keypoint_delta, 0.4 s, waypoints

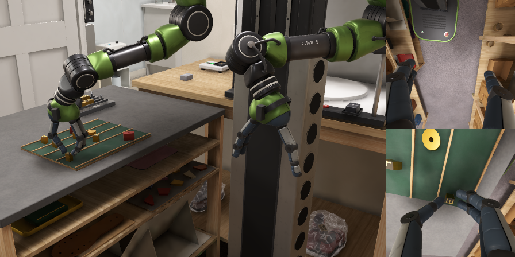R -352 489 1117, 6 100 -1, 97 -6 -25, 22, tips 0 -20 146, 12 19 146, -12 19 146. L 162 394 845, 0 100 0, 73 0 -68, 126, tips 0 75 145, 12 -74 147, -12 -74 147. Base. Camera 533, 0 36 93, 100 0 0

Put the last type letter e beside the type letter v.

R500510500509499497490501502t500506499i500495500m500495500 L499500501 B500500500
